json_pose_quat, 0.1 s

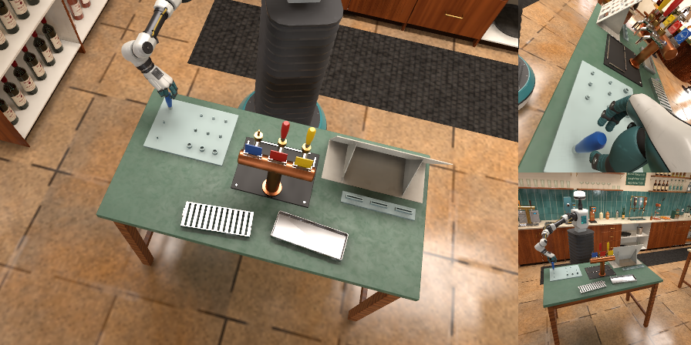R 316 -594 110, 1 2 -100, 57 82 2, 38, tips 15 21 124, 24 73 126, 6 73 125, -10 40 66, -21 39 59. Base. Camera 1432 -407 1552, -45 10 -89, 10 99 6
{"arm": {"position": [0.316, -0.594, 0.110], "rotation": [0.002, 0.300, 0.954, 0.011], "gripper": 0.038, "thumb": [0.015, 0.021, 0.124], "index": [0.024, 0.073, 0.126], "middle": [0.006, 0.073, 0.125], "ring": [-0.010, 0.040, 0.066], "little": [-0.021, 0.039, 0.059]}, "base": [0.000, 0.000, 0.000]}

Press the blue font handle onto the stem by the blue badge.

{"arm": {"position": [0.316, -0.594, 0.098], "rotation": [0.002, 0.300, 0.954, 0.010], "gripper": 0.037, "index": [0.024, 0.074, 0.126], "middle": [0.006, 0.074, 0.125]}}
